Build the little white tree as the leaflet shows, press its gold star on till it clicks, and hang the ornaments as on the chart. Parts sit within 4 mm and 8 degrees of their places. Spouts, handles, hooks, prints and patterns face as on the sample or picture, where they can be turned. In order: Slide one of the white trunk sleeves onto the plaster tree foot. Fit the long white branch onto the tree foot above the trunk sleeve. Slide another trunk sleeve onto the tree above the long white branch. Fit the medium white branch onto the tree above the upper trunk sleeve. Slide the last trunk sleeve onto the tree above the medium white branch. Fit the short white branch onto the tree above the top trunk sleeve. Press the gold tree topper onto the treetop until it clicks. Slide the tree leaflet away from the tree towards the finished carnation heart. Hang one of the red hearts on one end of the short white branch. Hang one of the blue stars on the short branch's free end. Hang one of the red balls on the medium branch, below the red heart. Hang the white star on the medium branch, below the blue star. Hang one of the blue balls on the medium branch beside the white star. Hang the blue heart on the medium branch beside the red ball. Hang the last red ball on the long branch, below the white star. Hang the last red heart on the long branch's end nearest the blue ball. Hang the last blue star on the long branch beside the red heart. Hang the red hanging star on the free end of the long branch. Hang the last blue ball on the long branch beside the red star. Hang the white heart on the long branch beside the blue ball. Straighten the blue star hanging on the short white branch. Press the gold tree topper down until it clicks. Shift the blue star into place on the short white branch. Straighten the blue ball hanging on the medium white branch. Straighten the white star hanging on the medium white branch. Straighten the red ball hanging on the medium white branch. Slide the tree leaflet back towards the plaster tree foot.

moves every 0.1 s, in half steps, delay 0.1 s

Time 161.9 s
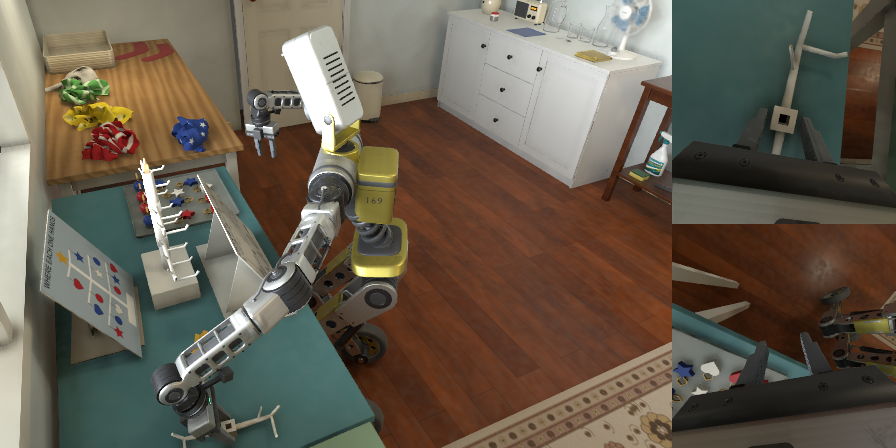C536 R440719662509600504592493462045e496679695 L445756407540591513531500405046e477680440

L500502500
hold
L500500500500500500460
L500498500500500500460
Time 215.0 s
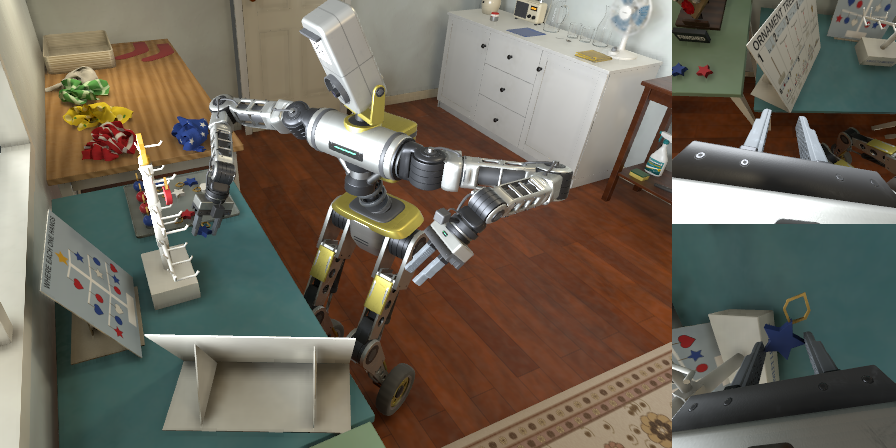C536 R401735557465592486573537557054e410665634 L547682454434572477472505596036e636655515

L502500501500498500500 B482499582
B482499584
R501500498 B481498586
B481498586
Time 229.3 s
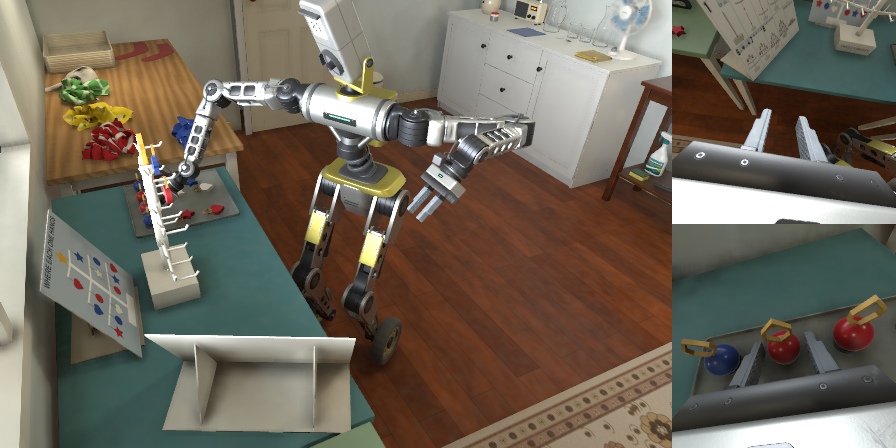C536 R332754618426557465458500591056e398667677 L552682512437572470461505592036e634654582

hold
R500500500500500500496
R500500500500500500496
R500500500500500500496
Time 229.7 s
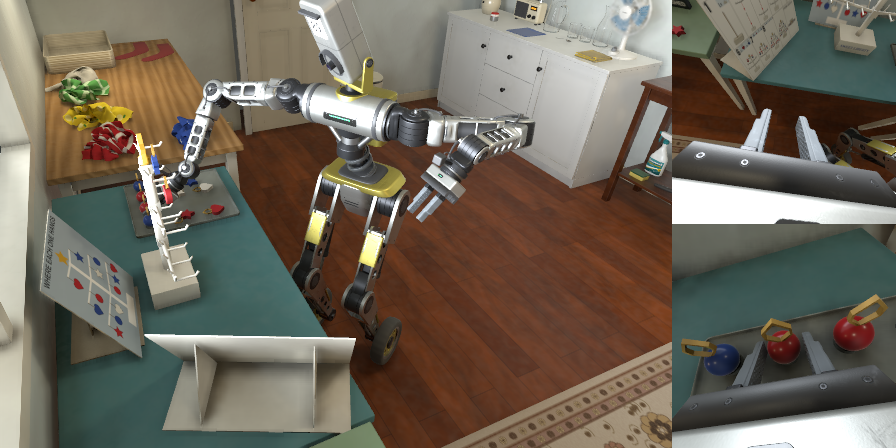C536 R332754618426557465457500591048e398667677 L552682512437572470461505592036e634654582

R500500500500500500496
R500500500500500500496
R500500500500500500496
R500500500500500500496
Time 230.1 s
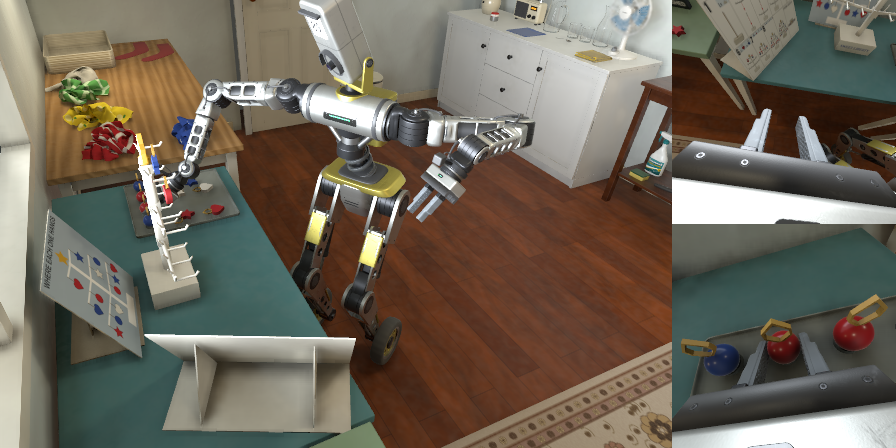C536 R332754618426557465457500591041e398667677 L552682512437572470461505592036e634654582

hold
R500498500500500500496
hold
R500498500500500500506
R500492500
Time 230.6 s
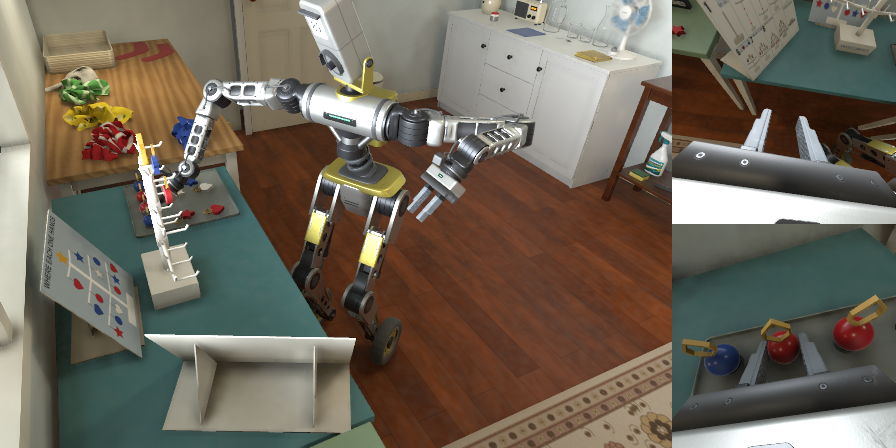C536 R332753618426557465457500590039e398667677 L552682512437572470461505592036e634654582

R501482498
R511462498
R529446493
R555436485
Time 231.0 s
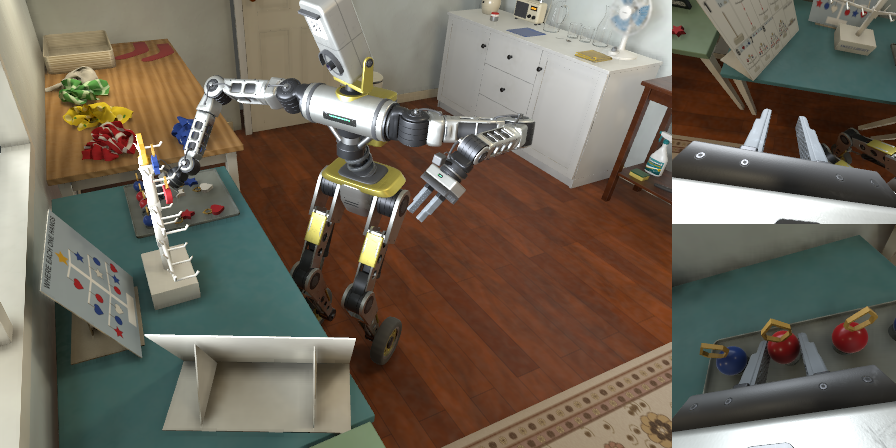C536 R334748618426557465458500591039e399664679 L552682512437572470461505592036e634654582

R579436470
R591438454
R593444440
R590450431
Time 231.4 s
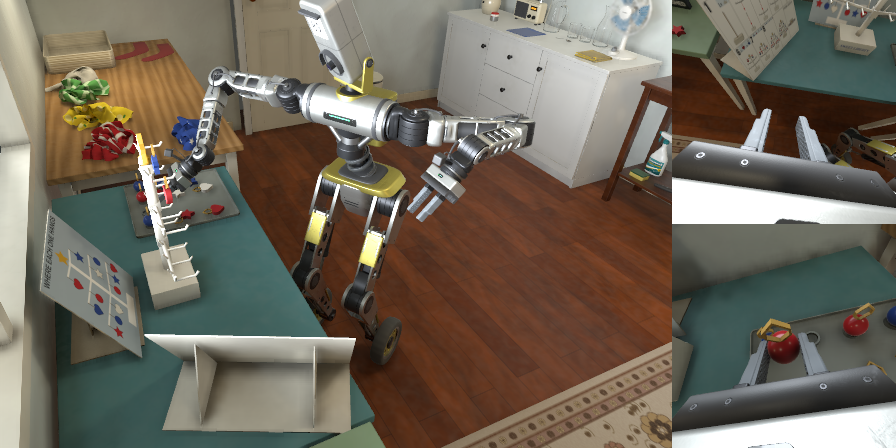C536 R351734611426557465458500591039e402659686 L552682512437572470461505592036e634654582

R588454423
R583456416
R581458412
R577460410e470530413
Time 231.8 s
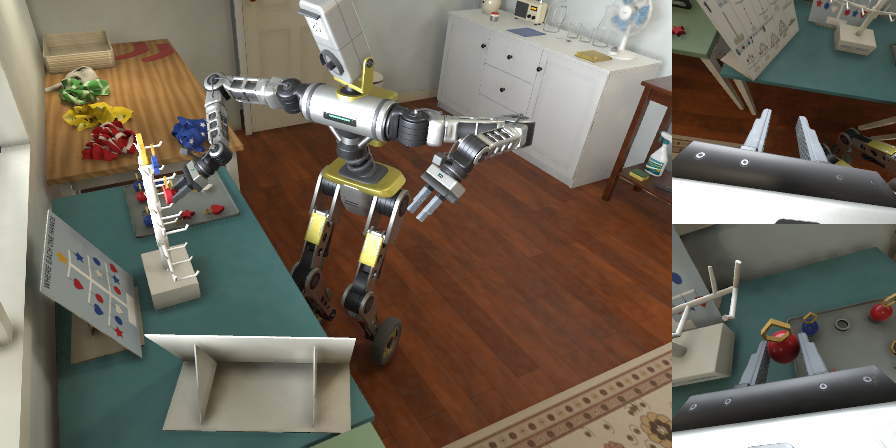C536 R370724594426557465457500590039e398662680 L552682512437572470461505592036e634654582

R574460408
R570460403
R567462401
R563462400
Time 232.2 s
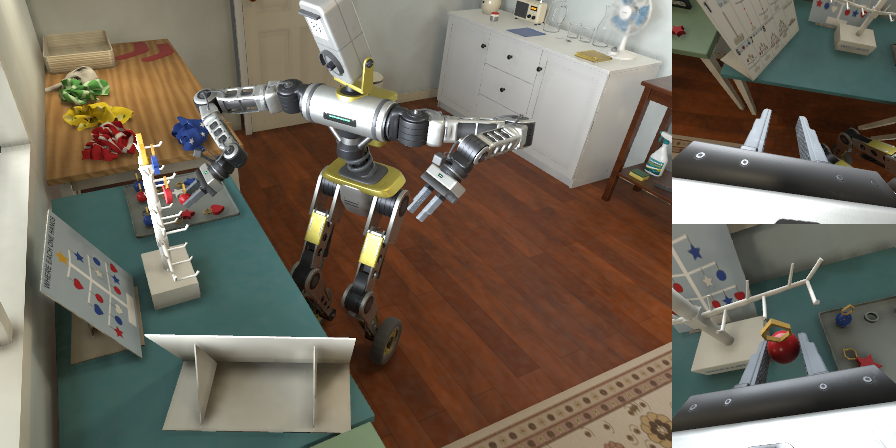C536 R386716574426557465457500590039e393669658 L552682512437572470461505592036e634655582

R559462398
R557462394
R551462392500498500500
R545462390
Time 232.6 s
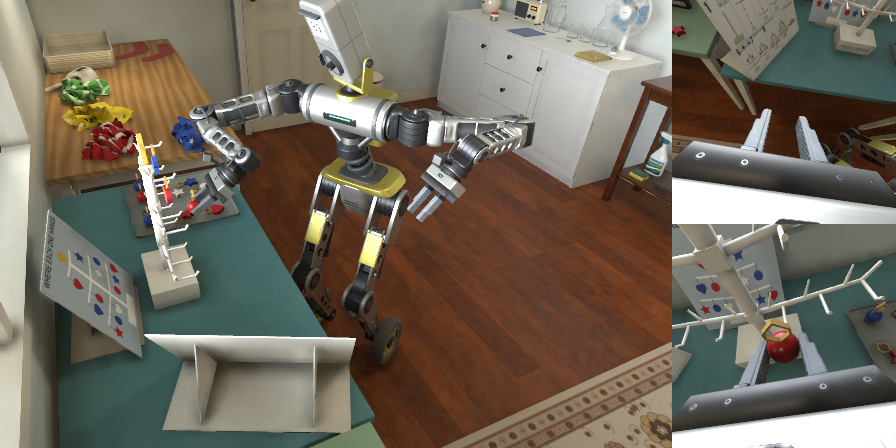C536 R398707551426558465458500591039e395672631 L552682512437572470461505592036e634655582

R537460387
R527460387
R516462397
R506470421
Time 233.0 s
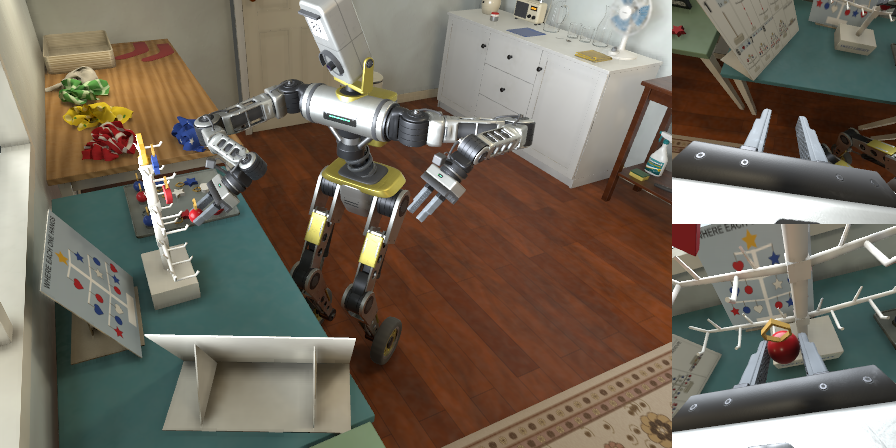C536 R405699528426558465457499590039e404670609 L552682512437572470461505592036e634655582

R501480450
R497492476
hold
hold
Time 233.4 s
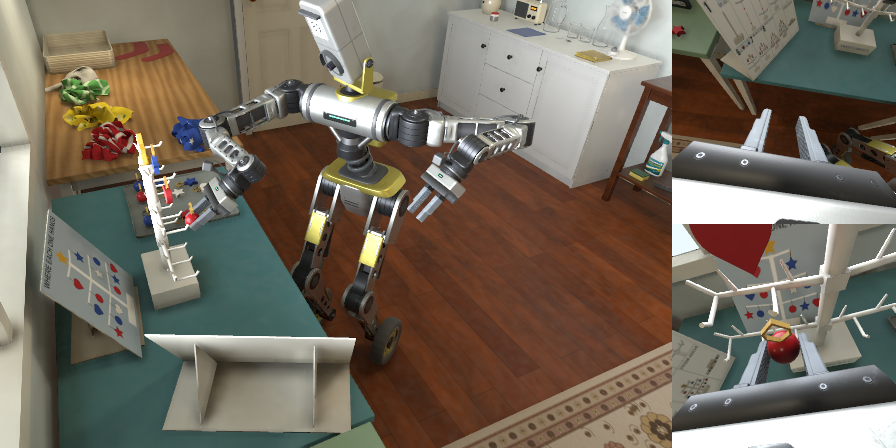C536 R406695518426558465457500590039e410668600 L552682512437572470461505592036e634655582

hold
R500500500
hold
R495500497
R489502495
R480504491497500500500
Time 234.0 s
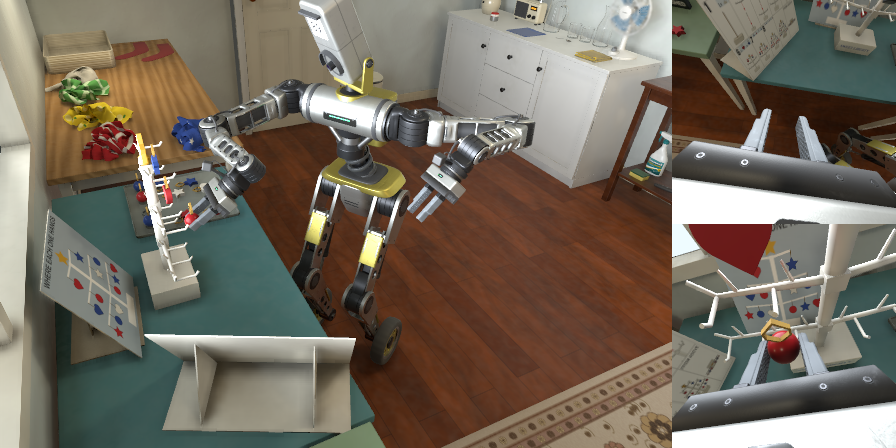C536 R405695518426557465457500590039e410668600 L552682512437572470461505592036e634655582

R472506488
R468510487
R469512485
R473514486
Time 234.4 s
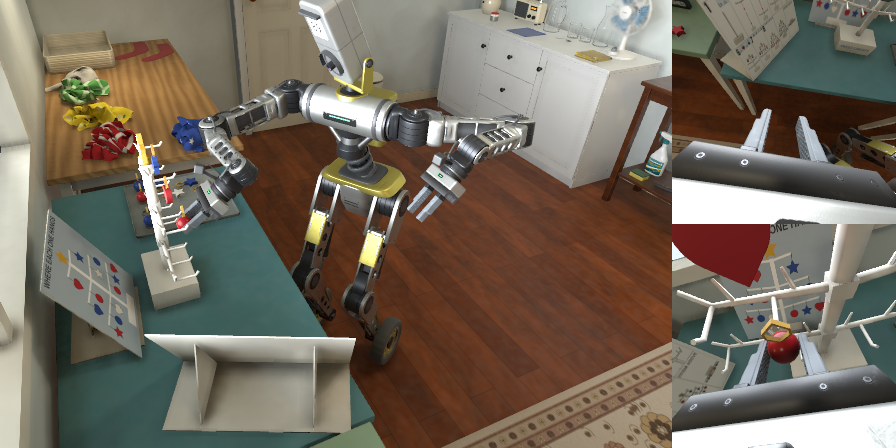C536 R400697516426557464457501590039e410668601 L552682512437572470461505592036e634655582

R478514490
R486514492
R491510496e500498500
R497508498e500496500
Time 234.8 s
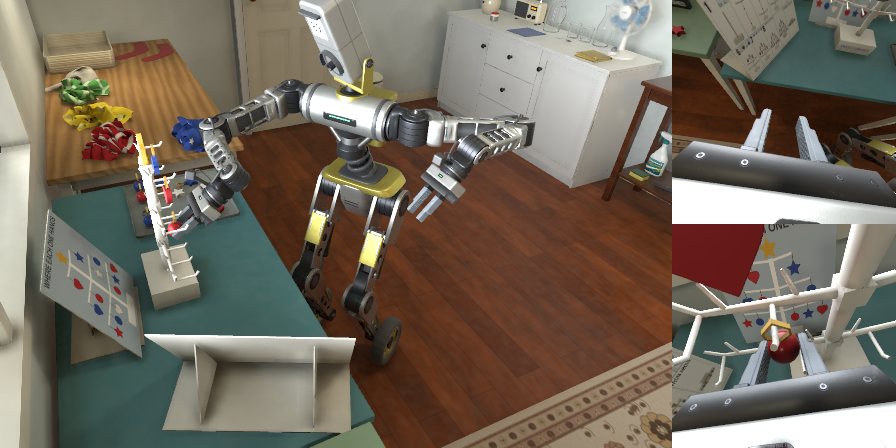C536 R395699513426557464457501590039e410669601 L552682512437572470461505592036e634655582

hold
R500502500
hold
hold
R500500500500500500513
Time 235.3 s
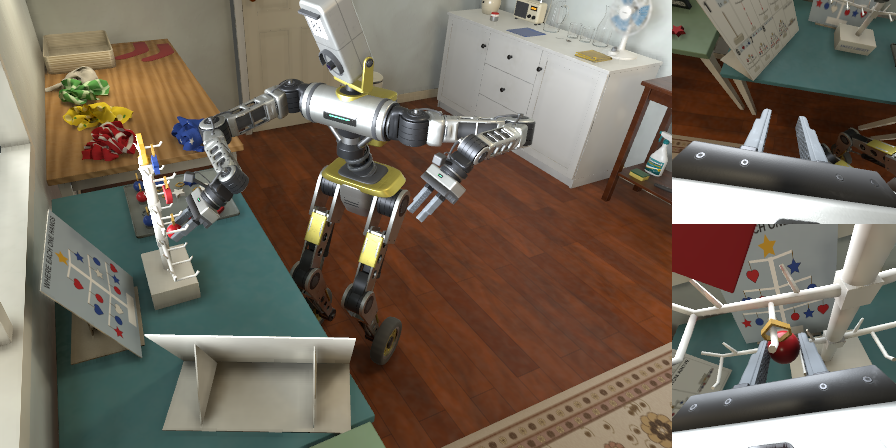C536 R394701513426557464457501590039e410668600 L552682512437572470461505592036e634654582

hold
hold
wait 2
R502500501
R508494503
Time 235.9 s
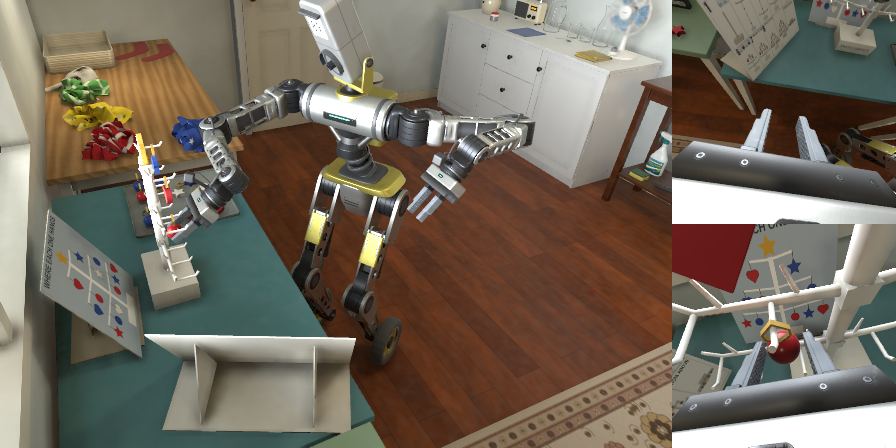C536 R394701513426557464457501590052e410668600 L552682512437572470461505592036e634654582

R516486509
R527478521501500498500
R536476540503500492500
R530480565506498485500
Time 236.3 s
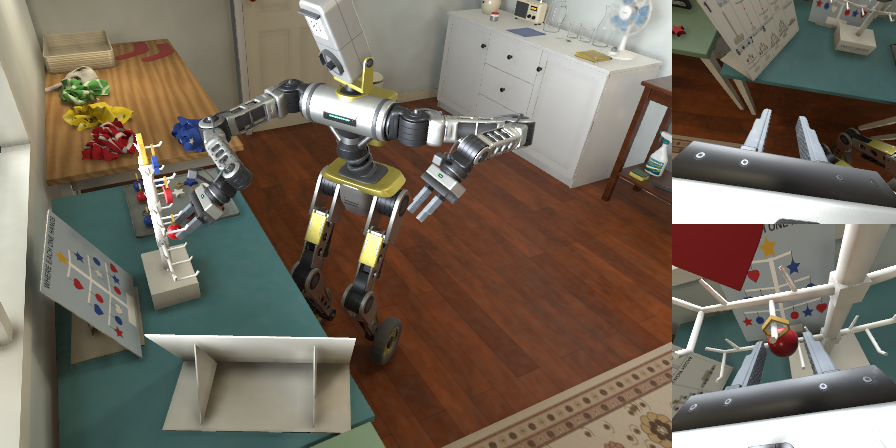C536 R398698515426557464457501590052e409668601 L552682512437572470461505592036e634654582

R515494591509496480500
R495510609512498476512
R479522617512498476500
R468528619512498476500
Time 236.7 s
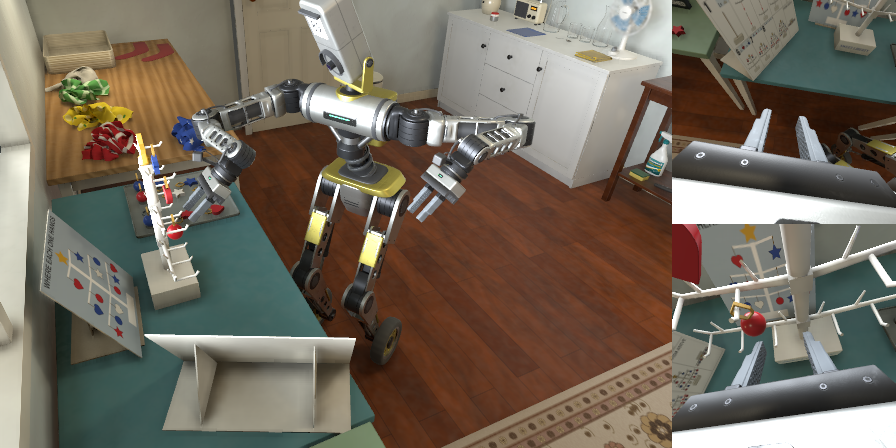C536 R401696533435568466455502589054e401667613 L552682512437572470462505592036e634654582

R460532616510498478500
R457534614511498481500
R455534613510500482500
R452534610510500482500
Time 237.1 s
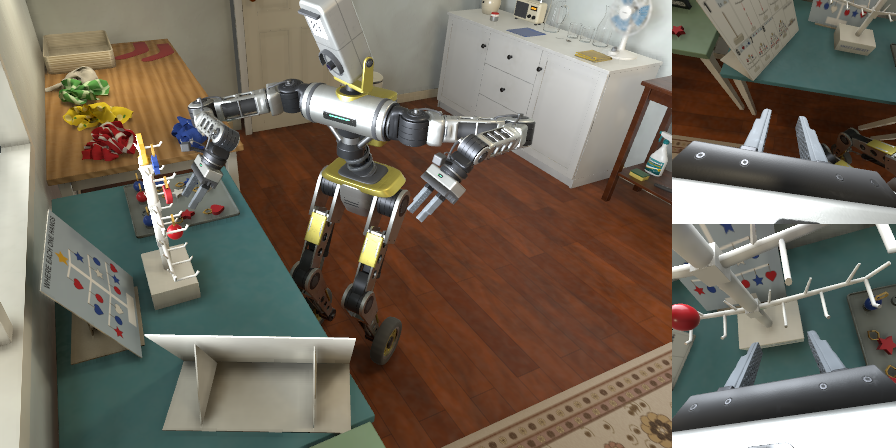C536 R394703558448580471454502589064e393668639 L552682512437572470462505592036e634654582

R452536608510500482500
R452536608509500484500
R452538608509500484500
R450538607509500484500
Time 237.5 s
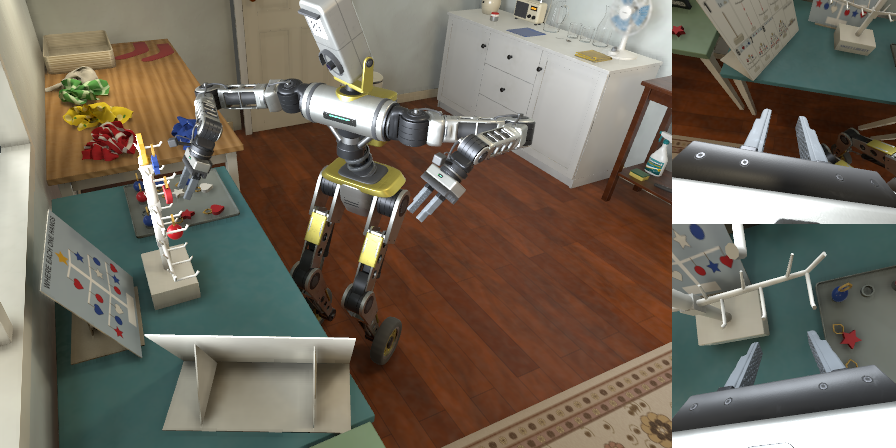C536 R383710581458588476454502589064e394664665 L552682512437572470462505592036e634654582

R448538605509500484500
R450540607509500484500
R450540607510500482500
R449542604511500484500
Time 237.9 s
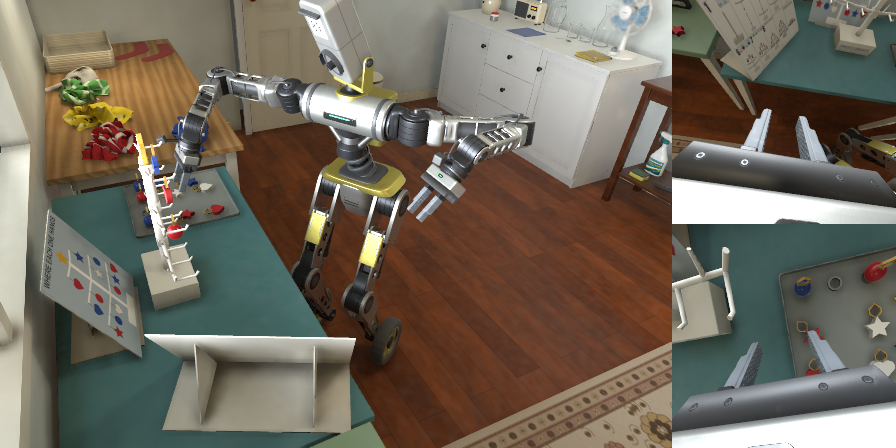C536 R373719604469593481454502589064e401656684 L552682512437572470462505592036e634654582

R449544604511500484500
R451544605510502482500e518492527
R453544606511502481500
R458546602512502479500
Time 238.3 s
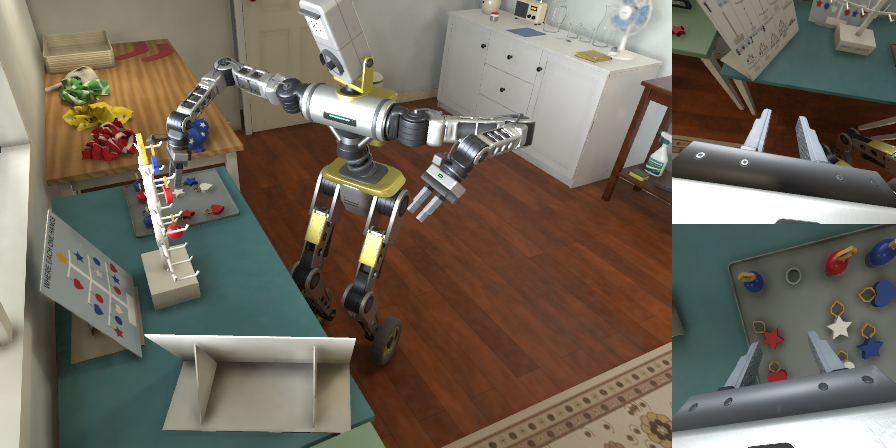C536 R362728626481598489455501589064e406652692 L552682512437572470461505592036e634654582

R463548598513502478500
R472540583513502482500
R482528558509500487500
R490516532506500492500
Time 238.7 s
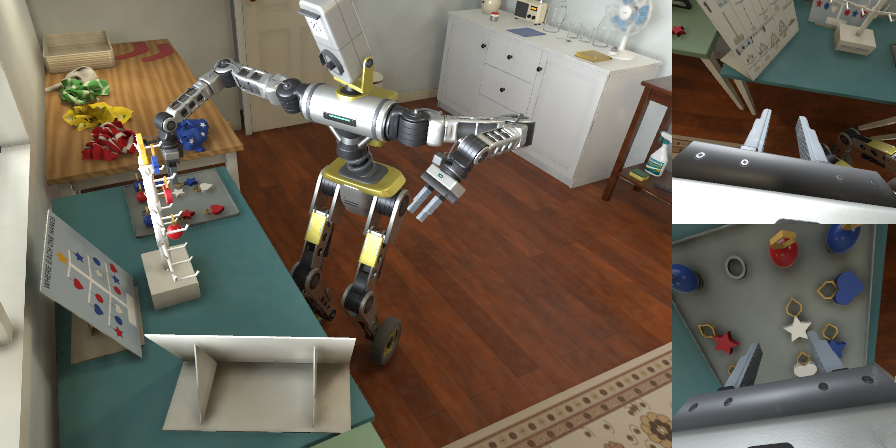C536 R354738647496600498456501590064e405653692 L552682512437572470461505592036e634654582

R496506512
R499502502
hold
hold
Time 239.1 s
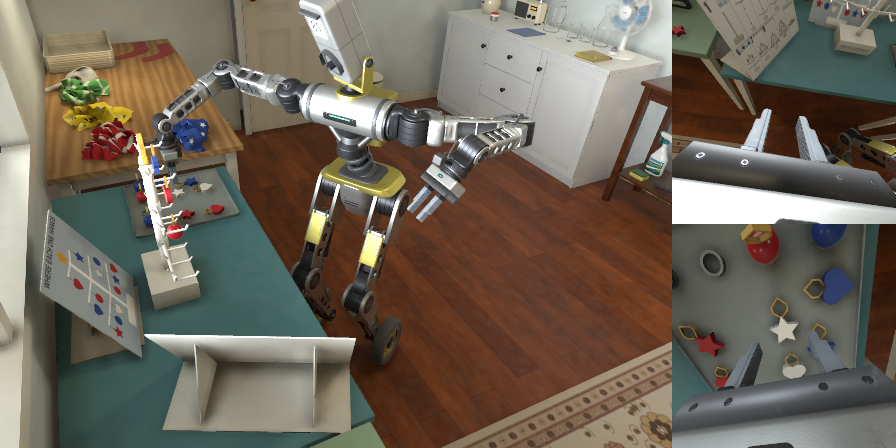C536 R352740651500600500456500590064e404654690 L552682512437572470461505592036e634654582

hold
hold
R501500498
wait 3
R498508499
R498518499
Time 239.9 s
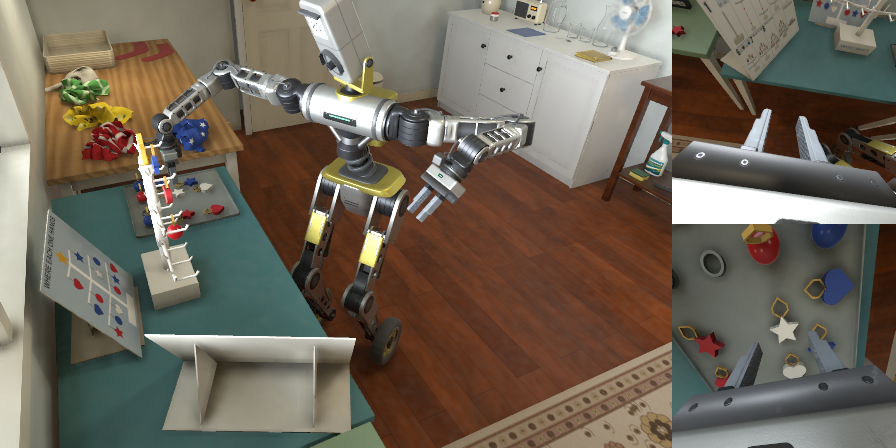C536 R353740651500600500456500590064e404654690 L552682512437572470461505592036e634654582

R500536500
R500548500500502500500
R501554498
R501552498
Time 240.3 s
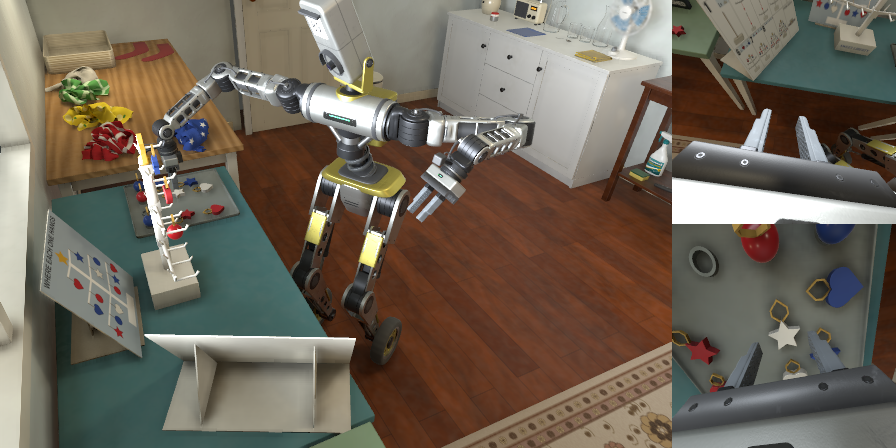C536 R352747651500600500457500590064e403656688 L552682512437572470461505592036e634654582

R502544501
R500532500
R500520500
R500510500
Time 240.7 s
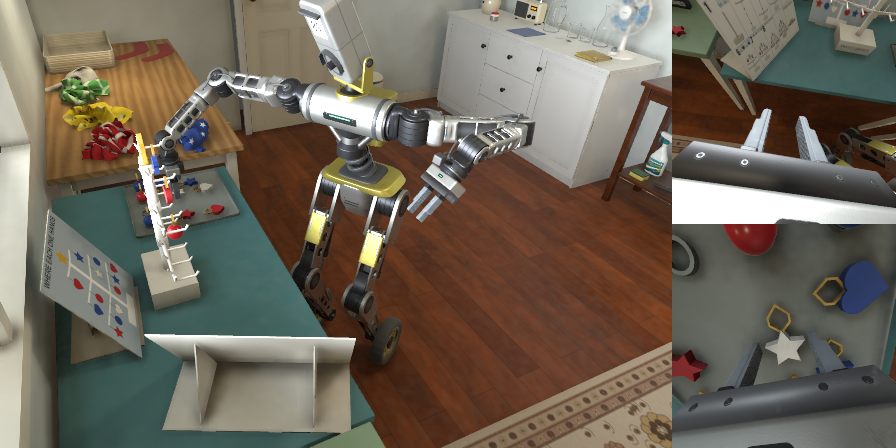C536 R353756651500600500457500590064e401659684 L552682512437572470461505592036e634654582

R500504500
R500500500500500500494
R500500500
hold
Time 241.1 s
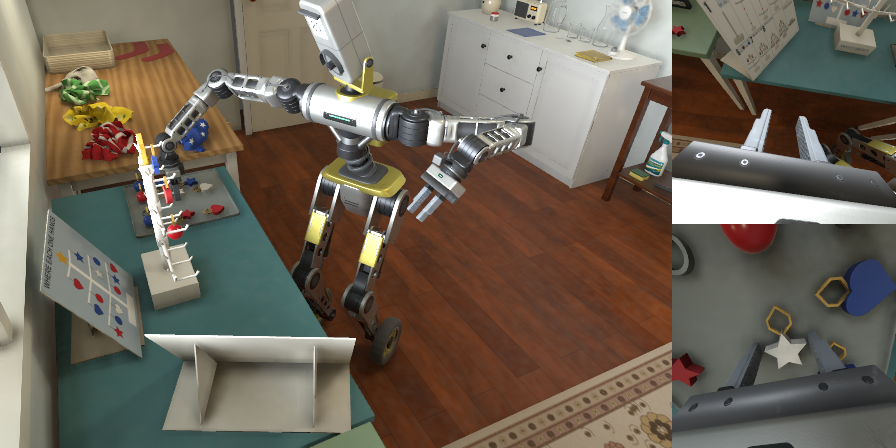C536 R353758651500600500457500590064e400660684 L552682512437572470461505592036e634654582

R500500500500500500494
hold
R500500500500500500494
hold
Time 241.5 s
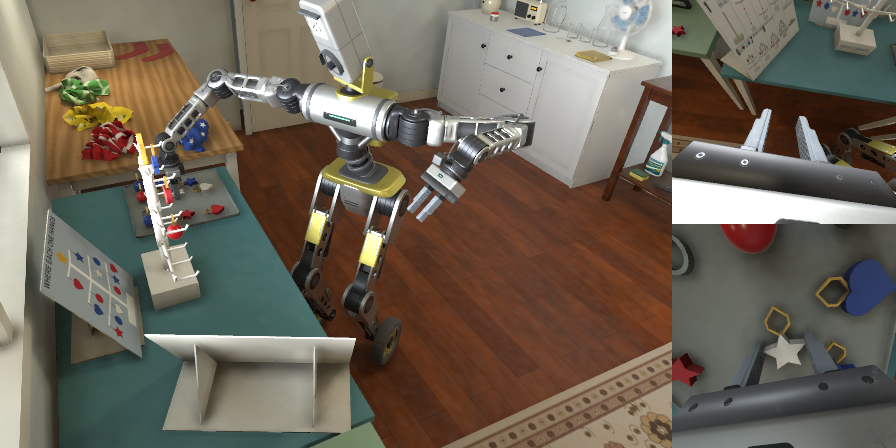C536 R353757651500600500457500590054e400660684 L552682512437572470461505592036e634654582

R500500500500500500494
R500498500
R500492500
R498484499
R502466494498500506500
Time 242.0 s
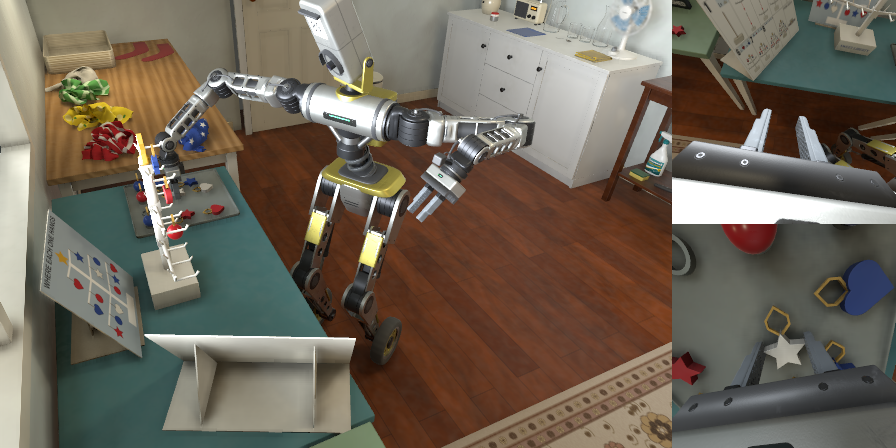C536 R352756651500600500457500590054e401660684 L552682512437572470461505592036e634654582

R506448485494500513500
R512434469488500524500
R519432452485500531500
R529432435484500537500
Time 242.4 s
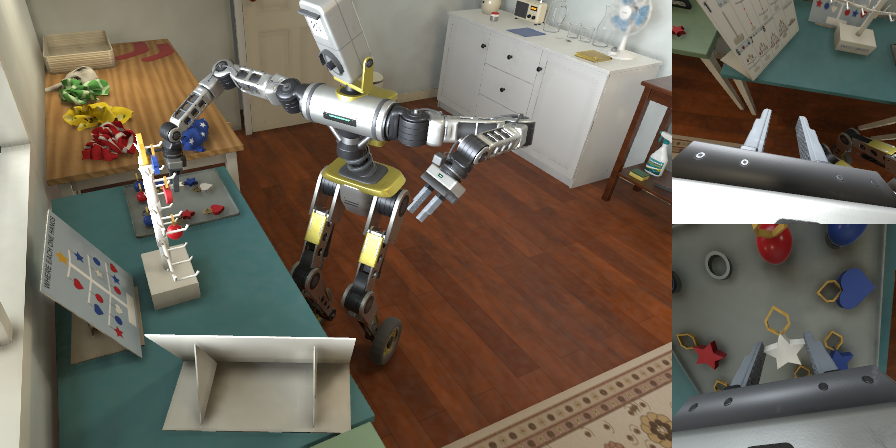C536 R354745646487599494457500590054e404654690 L552682512437572470461505592036e634654582

R538432424481500538500e532476537
R545432414480500540500
R549436410480500539500
R551440406481500538500
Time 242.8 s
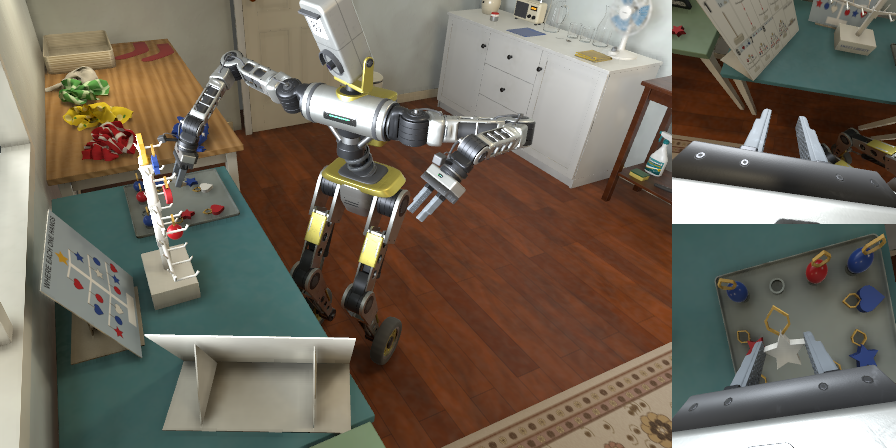C536 R363730629460590482457499590054e411648698 L552682512437572470461505592036e634654582

R552444405482500536500
R550446403482500536500
R549446402482500536500
R548448400482500536500
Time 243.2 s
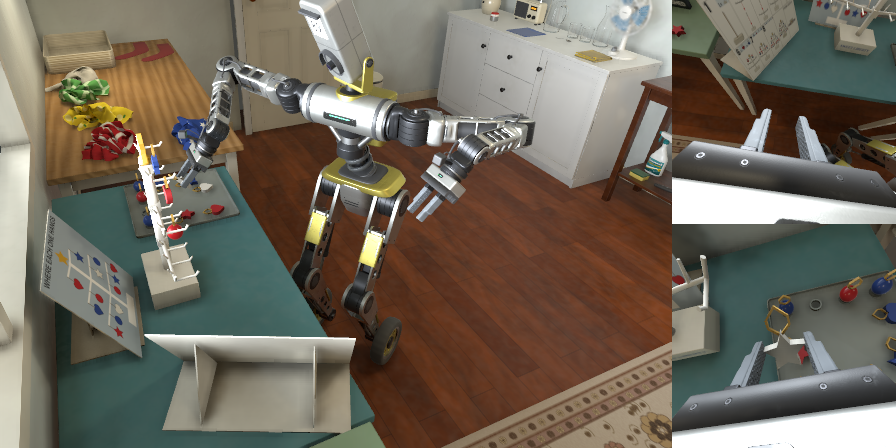C536 R374718609438572471457500590054e407652694 L552682512437572470461505592036e634654582

R548450397482500536500
R543450396482500536500
R541450397482500539500e463566372
R535450395480500542500e476558364
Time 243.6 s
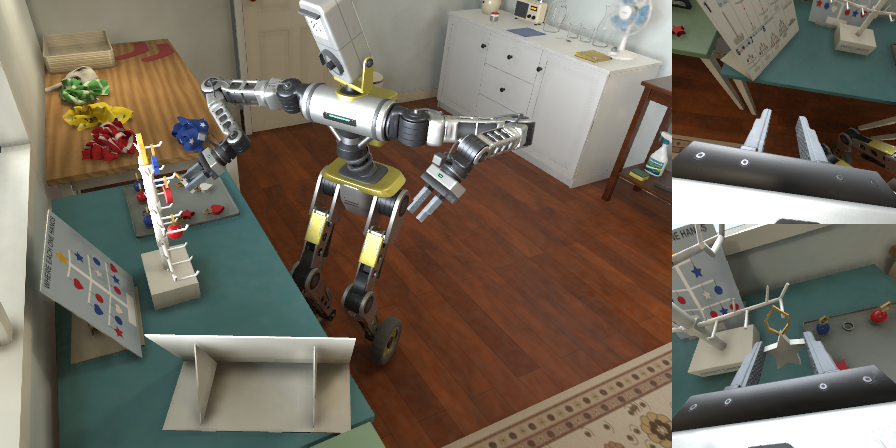C536 R384707587421549462457500590054e396664674 L552682512437572470461505592036e634654582

R527448392479500544500e491554367
R516450397479500544500e504544383
R506456407480500542500
R499466431484498533500
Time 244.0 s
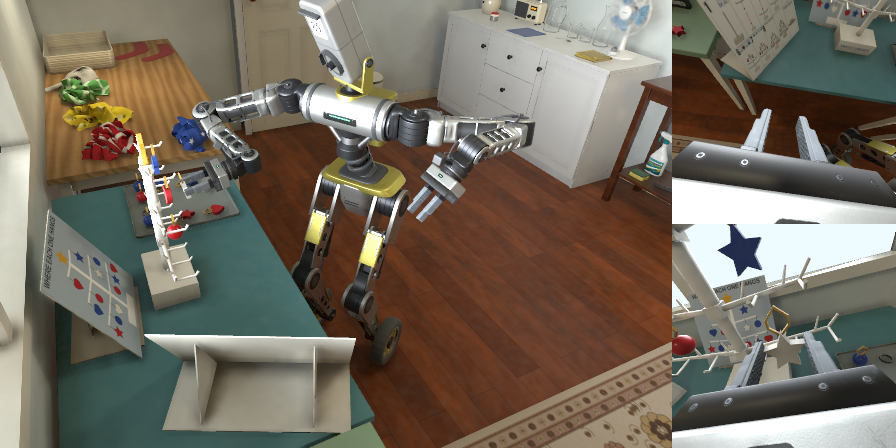C536 R389696565411516458458500591054e394675647 L552682512437572470461505592036e634654582

R497480459490498522500
R497490483
R499498494499500504500
hold
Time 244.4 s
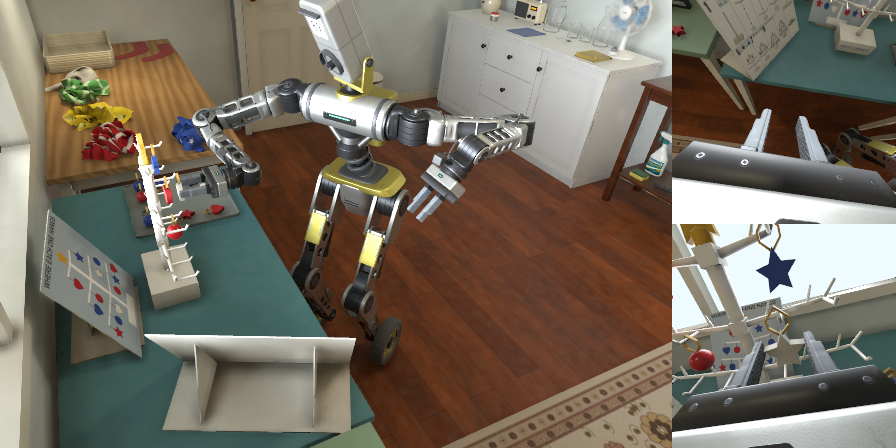C536 R388692557410500457457500590054e395678637 L552682512437572470461505592036e634654582

hold
hold
R499500502
R499500502
R498500503
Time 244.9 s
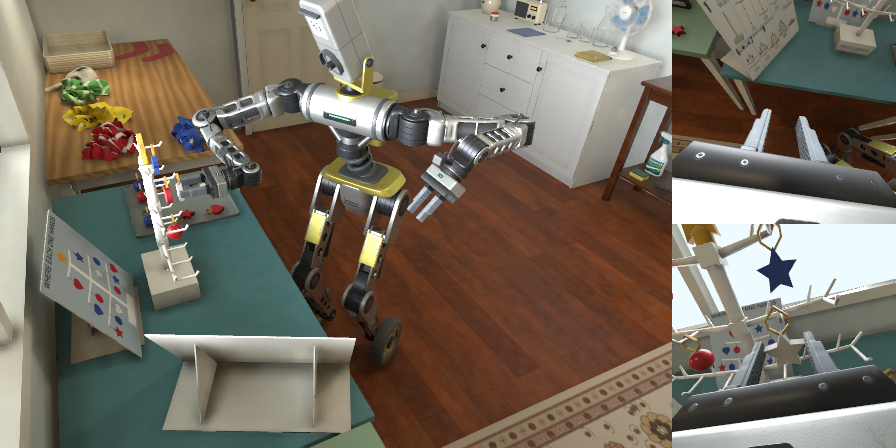C536 R388692557410500457457500590054e395678637 L552682512437572470461505592036e634654582

hold
hold
hold
R497502498
R489502495500500497500
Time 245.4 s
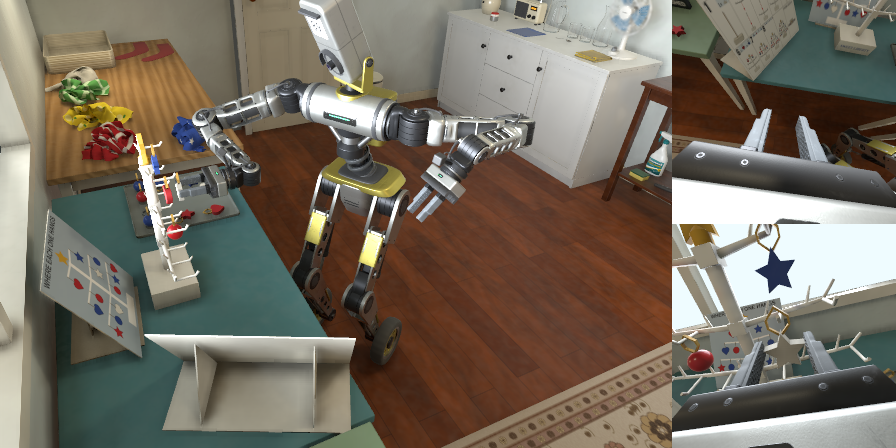C536 R388693557410500457457500590054e395678638 L552682512437572470461505592036e634654582

R480504491
R470506487
R467508484
R469510485498500499500
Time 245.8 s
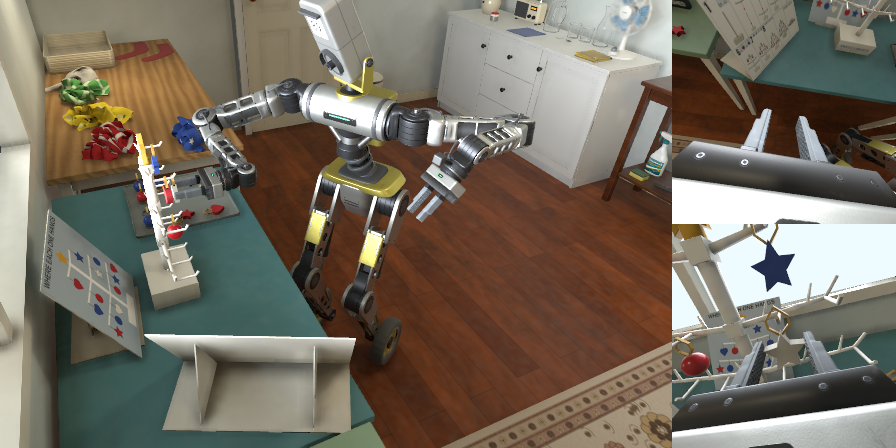C536 R384693555410501457457501590054e395678638 L552682512437572470461505592036e634654582

R473514486
R476516488
R484514491
R492512497
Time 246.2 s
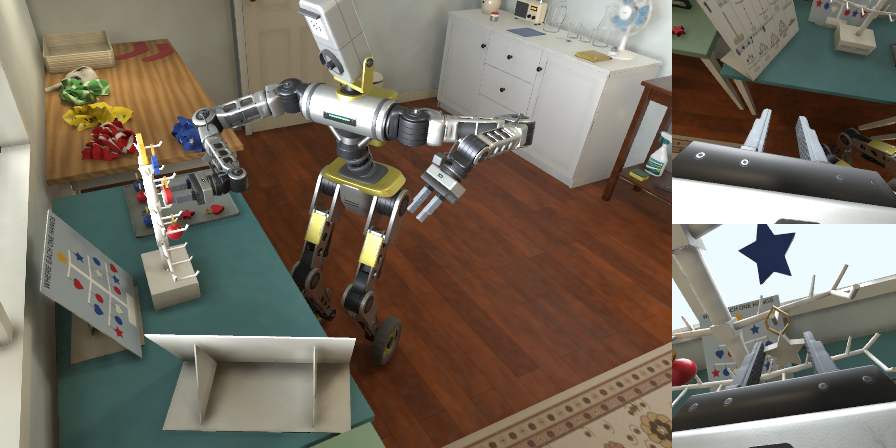C536 R378696552410501457457501590054e395678638 L552682512437572470461505592036e634654582

R498508499
hold
R500502500
hold
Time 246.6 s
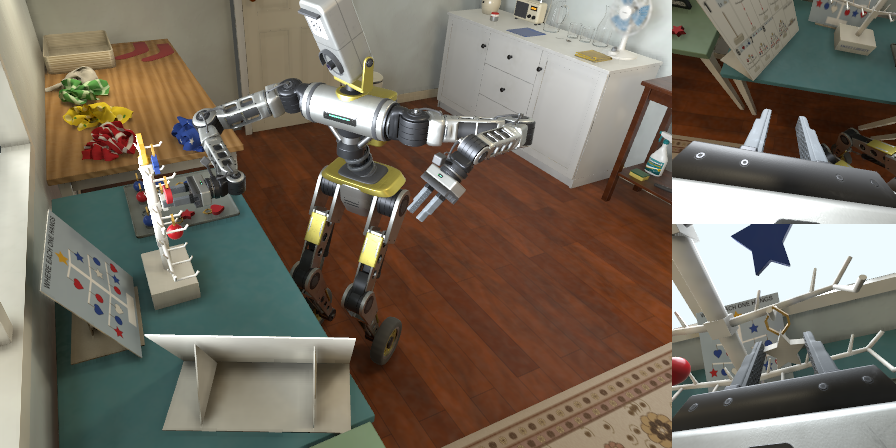C536 R377698552410501457457502590054e395678638 L552682512437572470461505592036e634654582

hold
hold
hold
hold
R501500498
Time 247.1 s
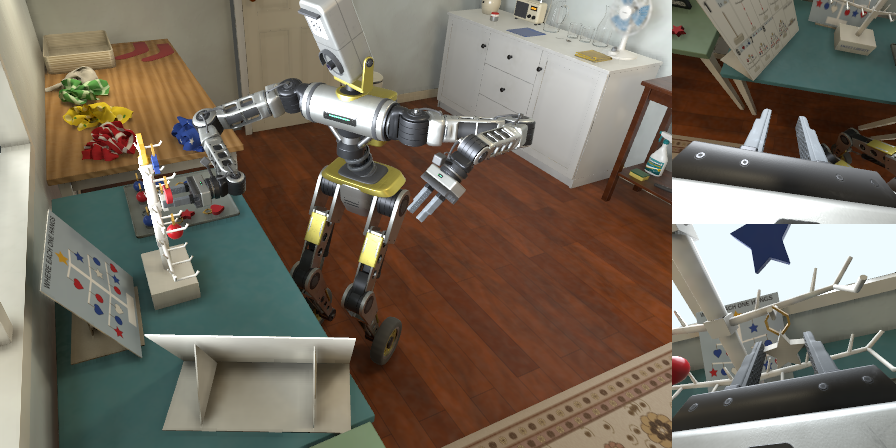C536 R377698552410501457457501590054e395679638 L552682512437572470461505592036e634654582

hold
hold
hold
R500500500500500500511
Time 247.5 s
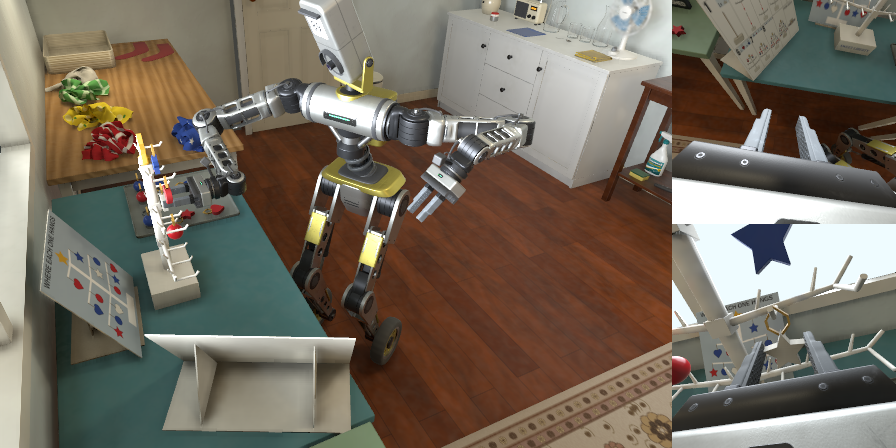C536 R377698552410501457457501590054e396679638 L552682512437572470461505592036e634654582

hold
hold
hold
hold
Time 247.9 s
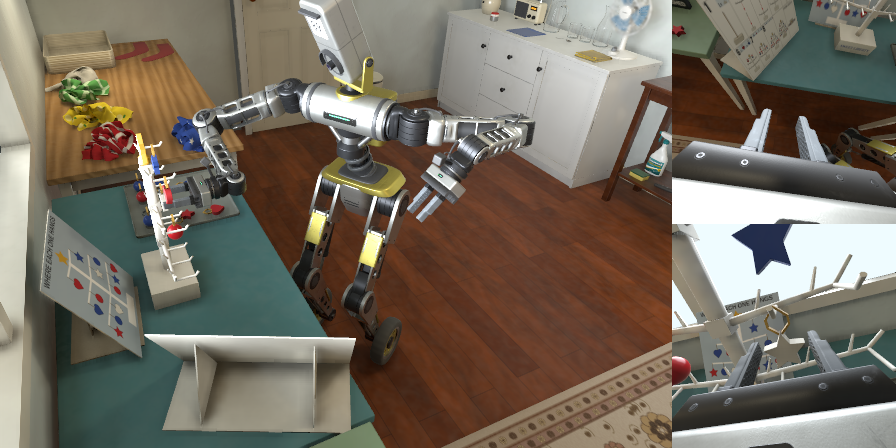C536 R377698552410501457457501590065e396679638 L552682512437572470461505592036e634654582

hold
R508500506
R522500513
R530504531502498497500
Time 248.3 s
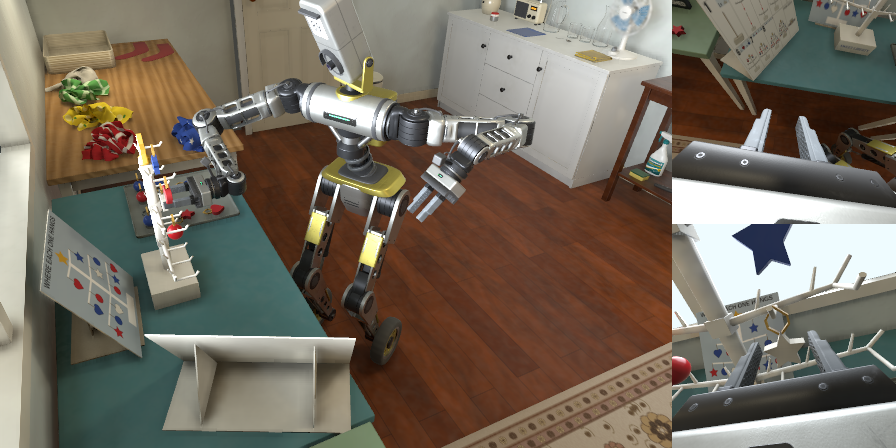C536 R377698552410501457457502590065e396679638 L552682512437572470461505592036e634654582

R530512555504498491500
R519524581505496486494
R498532601504494483500
R476538610507494483497
